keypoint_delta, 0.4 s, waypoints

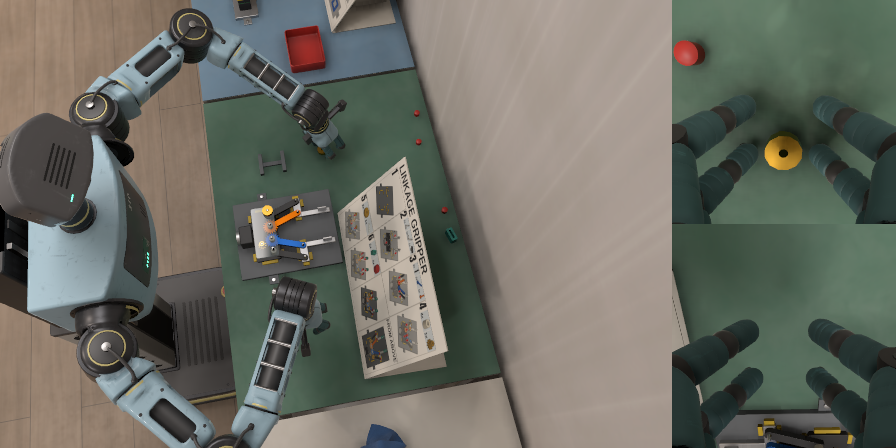R -89 1261 260, 1 100 -2, -99 0 -17, 30, tips 18 -23 131, 19 23 131, -19 23 131, -19 -23 131. L -46 1349 762, 14 98 13, 68 0 -73, 35, tips 19 25 131, 19 -25 131, -19 -26 131, -19 26 131. Base. Camera 1371, -1 93 37, 100 2 0

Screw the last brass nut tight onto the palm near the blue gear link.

R500500500496500499504500501t500500500i500500501m500500500r500500500 L500504500497500504503500497t500498500i500502500m500503500r500497500 B500500500
